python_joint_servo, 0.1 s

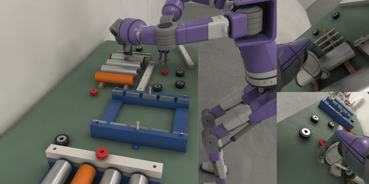R joints 130 37 -119 119 -86 29 165, 399 -5 836, 1 0 -100, 2 100 0, 5, tips 15 35 125, 24 55 126, 7 56 125, -10 41 59. L joints 109 16 -83 54 110 -65 -61, 606 -4 845, 0 0 -100, 2 100 0, 42, tips 15 -17 125, 20 -74 125, 4 -74 126, -13 -74 122. Torso joints 365. Base. Camera 299 1169 1345, 18 -84 -51, -98 -21 1
right.servo_j([2.263, 0.652, -2.084, 2.071, -1.501, 0.513, 2.875])
right.gripper.move(0.005)
right.move_thumb(0.015, 0.035, 0.125)
right.move_index(0.024, 0.055, 0.126)
right.move_middle(0.007, 0.056, 0.125)
right.move_ring(-0.010, 0.041, 0.059)
left.servo_j([1.896, 0.286, -1.446, 0.950, 1.924, -1.143, -1.072])
left.gripper.move(0.042)
left.move_thumb(0.015, -0.017, 0.125)
left.move_index(0.020, -0.074, 0.125)
left.move_middle(0.004, -0.074, 0.126)
left.move_ring(-0.013, -0.074, 0.122)
torso.move(0.365)
base.move(0.000, 0.000, 0.000)

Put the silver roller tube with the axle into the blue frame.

right.servo_j([2.262, 0.651, -2.076, 2.060, -1.483, 0.520, 2.857])
right.gripper.move(0.000)
right.move_thumb(0.017, 0.051, 0.119)
right.move_index(0.022, 0.046, 0.123)
right.move_middle(0.005, 0.049, 0.122)
right.move_ring(-0.010, 0.041, 0.058)
left.servo_j([1.895, 0.286, -1.446, 0.950, 1.923, -1.141, -1.072])
left.gripper.move(0.027)
left.move_thumb(0.016, -0.041, 0.120)
left.move_index(0.020, -0.062, 0.123)
left.move_middle(0.004, -0.066, 0.124)
left.move_ring(-0.012, -0.071, 0.121)
